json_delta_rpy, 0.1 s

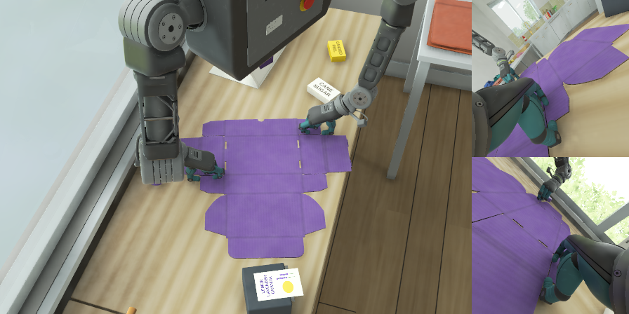R -16 -268 0, 16 1 -99, 72 68 12, 22, tips 17 21 107, 17 72 108, 6 44 74, -10 40 66. L 115 91 -1, -3 -14 -99, 72 68 -12, 22, tips 17 -21 107, 17 -72 107, 6 -44 74, -10 -40 66. Base. Camera -701 791 1455, 44 -44 -78, -73 -68 -2

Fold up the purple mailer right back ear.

{"right": {"position": {"x": 2.9, "y": 1.2, "z": -0.2}, "rotation": {"roll": 0.5, "pitch": 0.2, "yaw": 1.2}, "grip": 0.24}, "left": {"position": {"x": -6.8, "y": 3.0, "z": -0.4}, "rotation": {"roll": 0.0, "pitch": 0.1, "yaw": 1.7}}}
